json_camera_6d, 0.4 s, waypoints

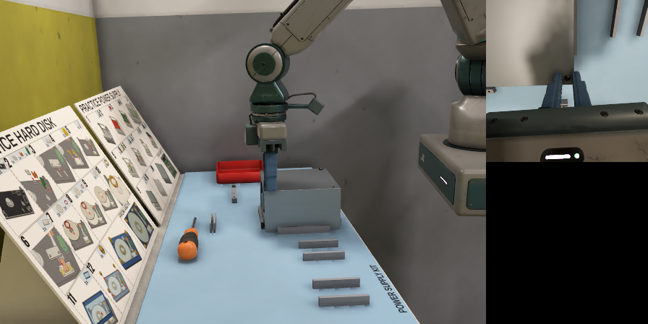R 52 39 922, 3 97 24, 8 23 -97, 15. Base. Camera 369, -3 -97 -24
{"arm": {"position": [0.052, 0.039, 0.922], "rotation": [0.996, -0.048, 0.070, 0.079, 0.234, -0.969], "gripper": 0.015}, "base": [0.000, 0.000, 0.000]}

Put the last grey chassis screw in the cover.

{"arm": {"position": [0.051, 0.026, 0.919], "rotation": [0.990, -0.063, 0.129, 0.140, 0.231, -0.963], "gripper": 0.015}, "base": [0.000, 0.000, 0.000]}
